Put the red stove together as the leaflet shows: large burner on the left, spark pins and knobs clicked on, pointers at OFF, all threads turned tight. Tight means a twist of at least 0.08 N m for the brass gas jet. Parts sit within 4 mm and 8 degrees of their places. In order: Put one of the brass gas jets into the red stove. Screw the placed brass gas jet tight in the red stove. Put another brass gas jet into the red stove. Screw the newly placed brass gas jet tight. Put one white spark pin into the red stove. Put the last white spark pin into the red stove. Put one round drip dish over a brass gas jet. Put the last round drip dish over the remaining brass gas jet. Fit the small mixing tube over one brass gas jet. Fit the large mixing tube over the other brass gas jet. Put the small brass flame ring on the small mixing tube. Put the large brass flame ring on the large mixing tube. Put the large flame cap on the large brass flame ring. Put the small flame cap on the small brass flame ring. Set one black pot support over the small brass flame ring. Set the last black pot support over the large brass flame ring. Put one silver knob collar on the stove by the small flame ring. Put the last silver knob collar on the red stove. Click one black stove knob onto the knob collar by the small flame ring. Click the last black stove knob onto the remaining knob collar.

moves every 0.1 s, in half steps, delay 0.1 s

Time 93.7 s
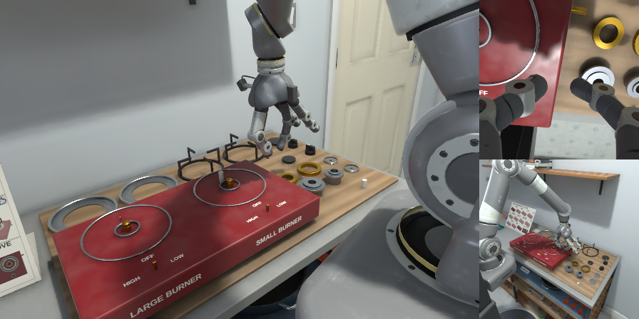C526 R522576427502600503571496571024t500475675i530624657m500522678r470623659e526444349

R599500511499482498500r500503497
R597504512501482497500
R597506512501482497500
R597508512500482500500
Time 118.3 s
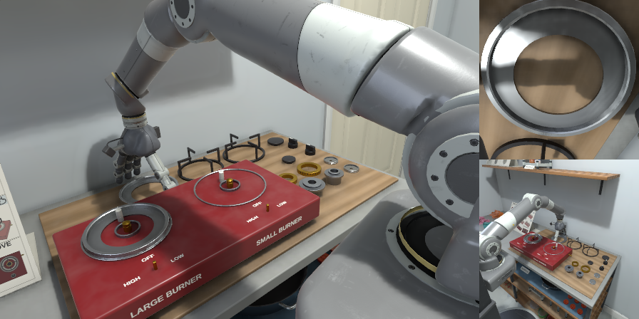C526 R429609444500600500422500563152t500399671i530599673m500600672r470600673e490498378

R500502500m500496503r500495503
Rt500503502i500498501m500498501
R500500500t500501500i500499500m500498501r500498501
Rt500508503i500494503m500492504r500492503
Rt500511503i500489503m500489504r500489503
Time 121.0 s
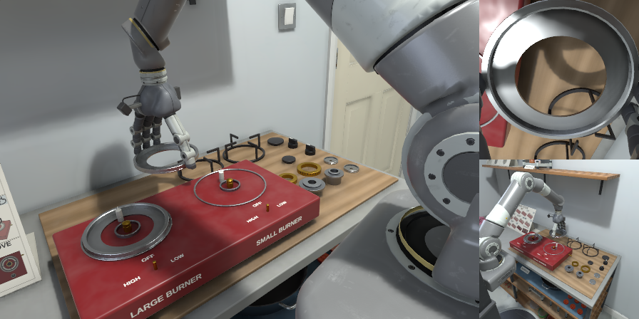C526 R453579433499600501425499566152t500410676i530587679m500591677r470586679e508462364

R588496457497504499500
R589498459499506498500
R585500459499506498500
R577500461499504498500
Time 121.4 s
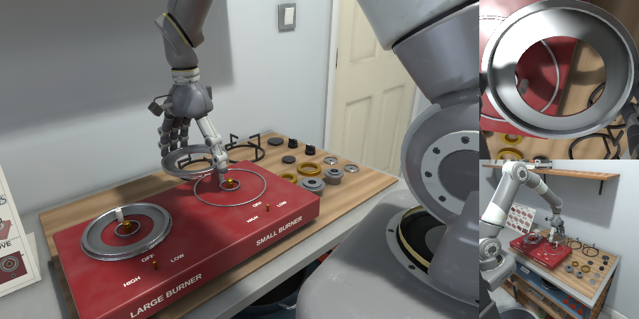C526 R473578423499600501428499569152t500410676i530587679m500591677r470586679e518451356

R566502467
R554502473499502498500
R541502480
R529502487
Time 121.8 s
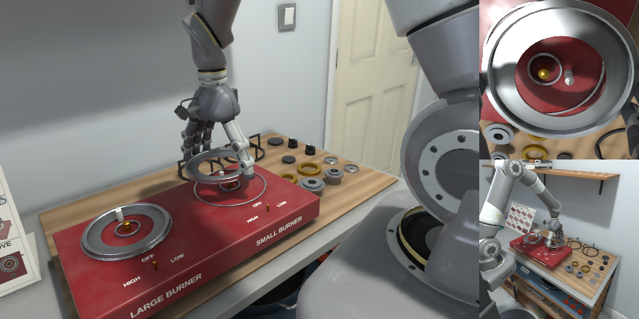C526 R485579417500600501429499570152t500410676i530587679m500591677r470586679e525446351

R517502493
R509502495m500486505r500495501
hold
hold
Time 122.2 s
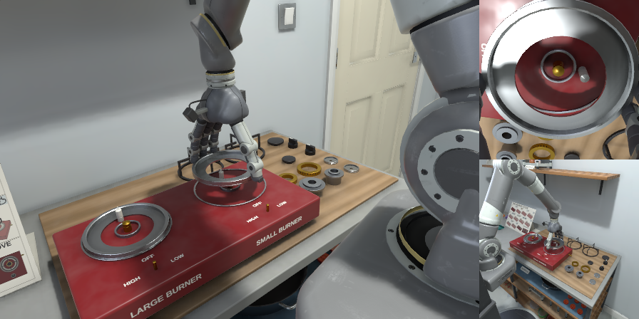C526 R488579416500600501429499570152t500410676i530587679m500591677r470586679e526445351

hold
R500506500
R500514500498500501500
R502520499
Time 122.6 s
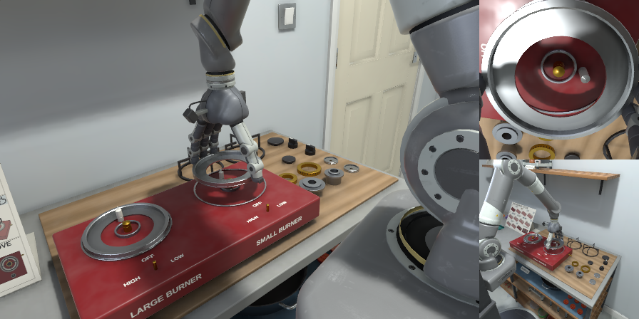C526 R488581416500600500429500570152t500410676i530587679m500591677r470586678e525446352

R502522499
R502524499
R502524499
R500522500
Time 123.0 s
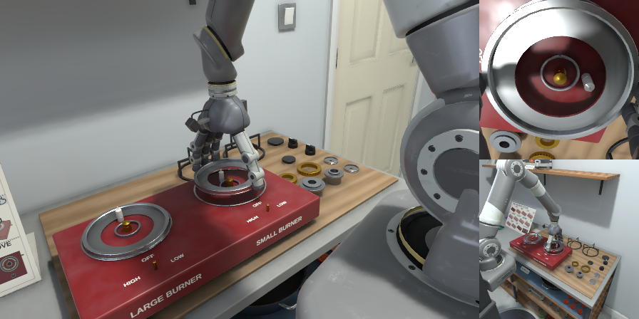C526 R488586416500600500429500570152t500410676i530587679m500591677r470586678e524448355

R500520500
R500516500
R500512500
R500508500
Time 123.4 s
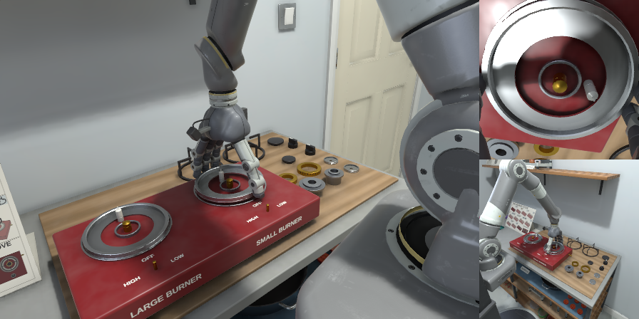C526 R488590416500600500429500570152t500410676i530587679m500591677r470586678e522449357

R500506500
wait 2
Rt500512504i500494502m500490504r500497501
R500498500t500504501i500498500m500497501r500499500
R500496500t500499500i500501500m500501500r500501500
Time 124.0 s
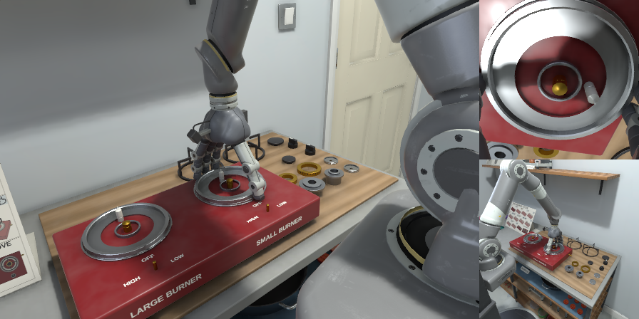C526 R488591416500600500429500570152t500410676i530587679m500591677r470586678e522449357

R500494500t500498500i500502500m500502500r500502500
R500490500t500497500i500504500m500503499r500504500
R500484500t500495498i500506498m500505498r500507498
R500478500t500489493i500511493m500509494r500512493
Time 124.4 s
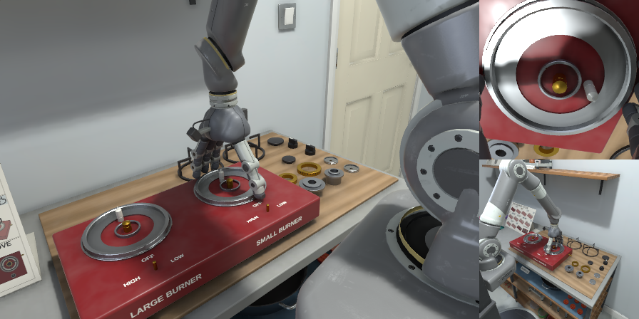C526 R488589416500600500429500570152t500407676i530591678m500594676r470590678e523448356

R500474500t500490494i500510494m500507495
R500476500r500508495
R502484499i500504498
R500494500
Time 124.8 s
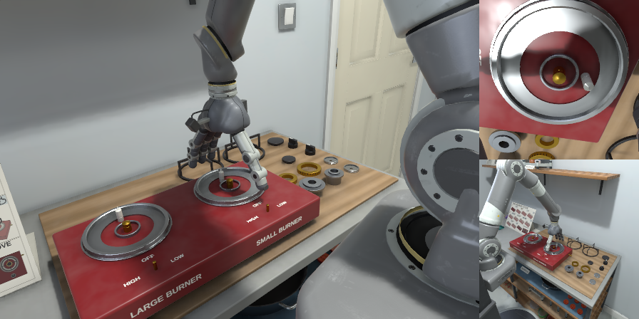C526 R488584416500600500429500570152t500397670i530601672m500601671r470600672e525447353

R500498500
hold
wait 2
Rt500502501i500504498m500498501r500504498
Rt500505503i500510494m500495503r500509496
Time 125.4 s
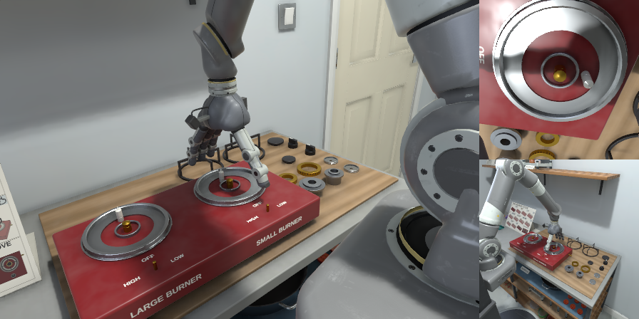C526 R488583416500600500429500570152t500396669i530602672m500601671r470602671e525447353

Rt500509505i500518489m500491505r500517491
Rt500510506m500491506r500519488
Ri500515490m500493504r500514490
Rm500496503
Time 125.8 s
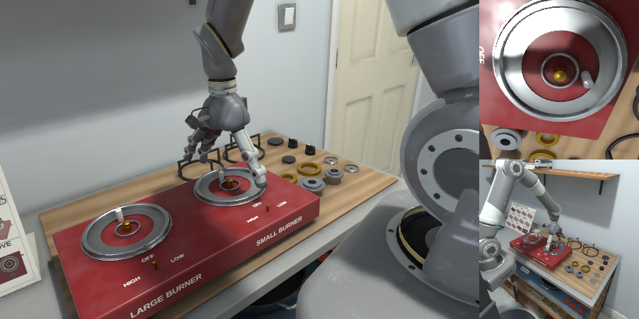C526 R488583416500600500429500570152t500405675i530620661m500593677r470622659e525447353

hold
hold
R500488500
R503478501t500504500m500495500
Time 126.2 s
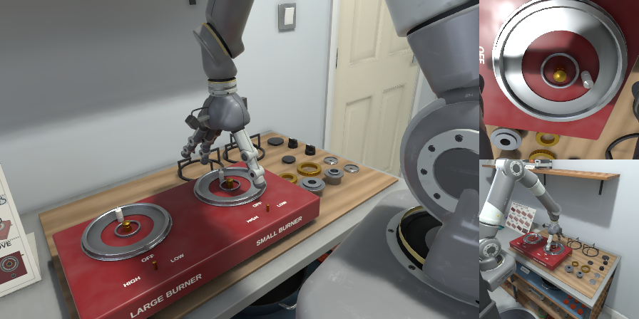C526 R488582416500600500429500570152t500407676i530625657m500591678r470623658e525446353

R524478510500504500500t500512500m500488500
R549484519500508500500
R570490528500514500500t500510499m500490499
R584492534500518500500t500508499m500490499
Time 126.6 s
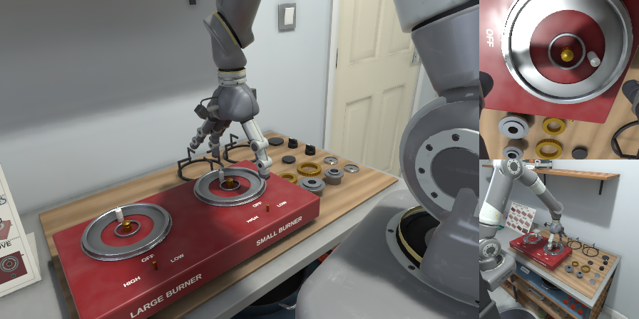C526 R498578419500600500433500574136t500419676i530625657m500578678r470623658e529444352

R591496538500522500500t500507500m500489500
R591498538501526502500t500506500m500488500
R588500537501528502500t500507500m500488500
R588500537502528499500t500507499m500488500
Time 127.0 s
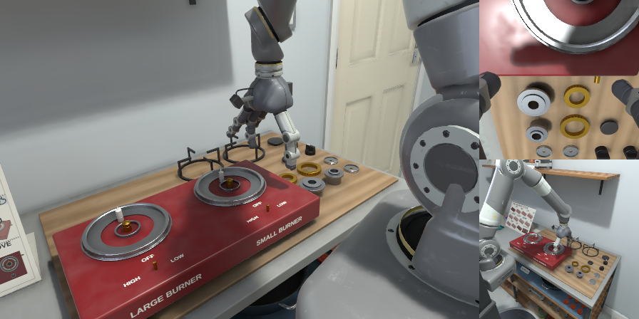C526 R518578428498600501449499586114t500427676i530625657m500564678r470623658e535444354

R588500537502528499500t500508499m500488500
R590504536502526499500t500508499m500488500
R590508536502526499500t500508500m500488500
R588512537502524499500t500509500m500489500
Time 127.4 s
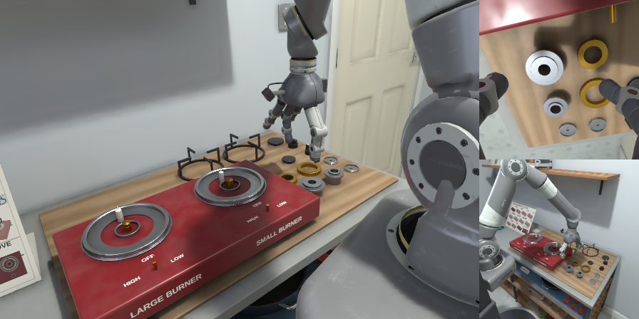C526 R538579436499600502468498595092t500435676i530625657m500550678r470623658e540446359

R581520533502522499500t500510500m500495500
R576528532502518499500t500510500m500495500
R559536525500514500500t500510500
R544540519500508500500t500509500
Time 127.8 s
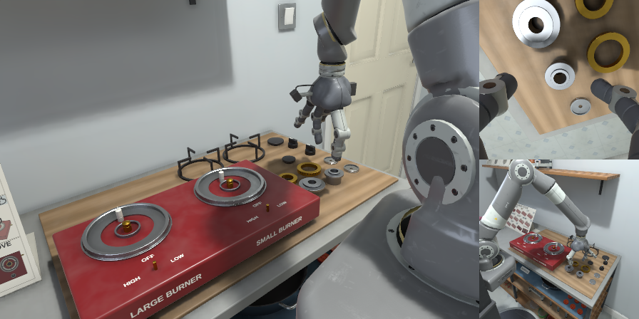C526 R554585443499600502482498598075t500446676i530625657m500544678r470623658e544451367

R527538513502504499500t500501500m500497500
R514532506t500505500i500498502m500490499r500499500
R505522502502502499500t500505500i500499500m500501500r500502498
R502514499t500505500m500502500r500502498
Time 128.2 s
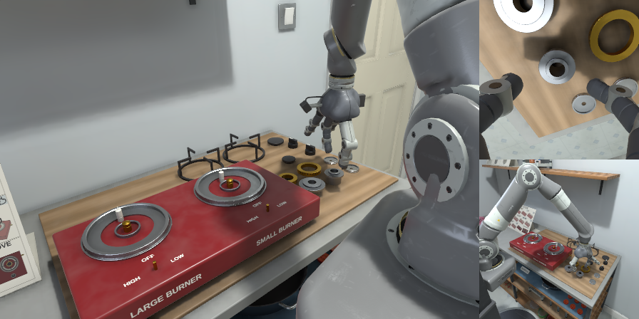C526 R558592445500600502484498599063t500451676i530623658m500538678r470620661e546455373

Rt500501500i500501499m500503500
Rt500503500i500505496m500502500r500505496
Rt500502500i500505496
Rr500503497
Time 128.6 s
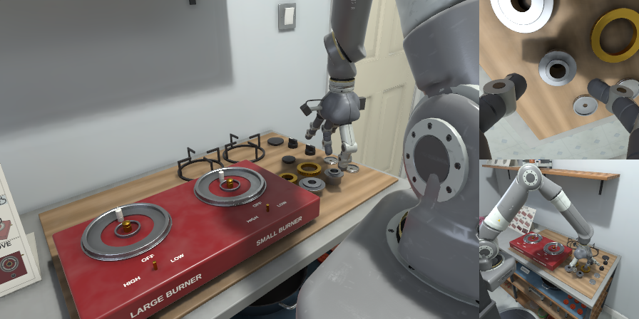C526 R558593445500600503484497599064t500454676i530624658m500542678r470624658e546455373

R500502500
R500510500
R500520500
R503534501
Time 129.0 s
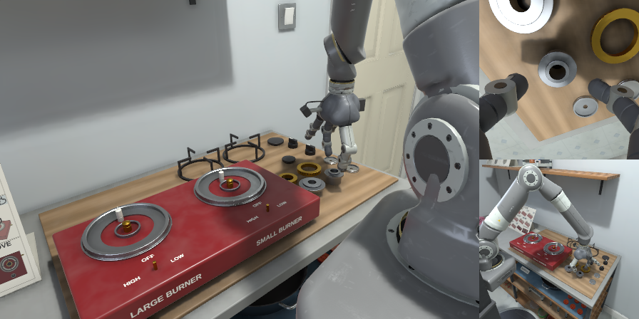C526 R558595445500600503484497599064t500455676i530623658m500542678r470625657e546456374

R503544501
R503540501
R502530499t500504500m500498500
R500516500t500503500i500501499m500496500r500499501
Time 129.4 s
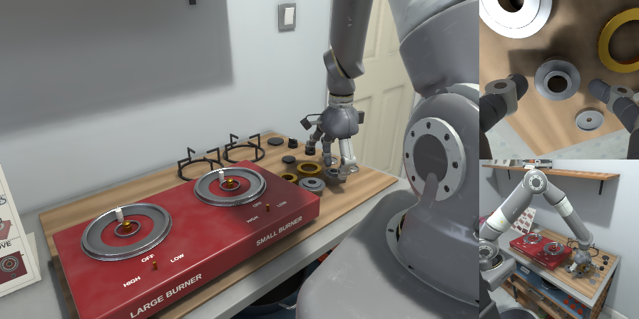C526 R559603445500600502484498599064t500455676i530623658m500542678r470625657e546460379

R500508500t500503500m500498500
R498504501t500504499m500494499r500498502
Rt500501500i500502498m500500501r500501500
Rm500501500
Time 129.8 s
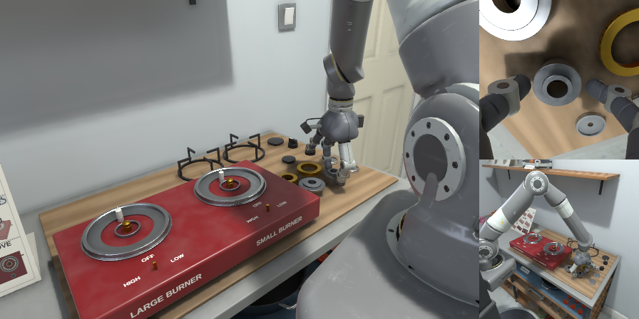C526 R559605445500600503484497599055t500459676i530622659m500537678r470624658e546461380

Rt500504500m500497500
Rt500511500m500495500
Rm500490500
Rt500503499i500502498m500495499r500499500
Rt500504499i500499501m500488497r500497503
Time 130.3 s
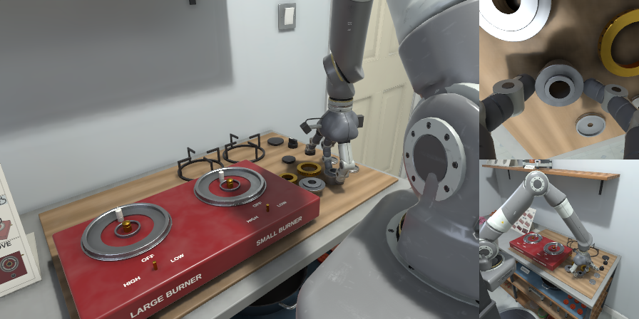C526 R559605445500600503484497599048t500464676i530622659m500536679r470624658e546461379

Rt500509497i500495504m500481494r500493506
Ri500492506m500483495r500492506
Rt500513497i500491507m500482496r500491507
Ri500492506m500483496r500492506
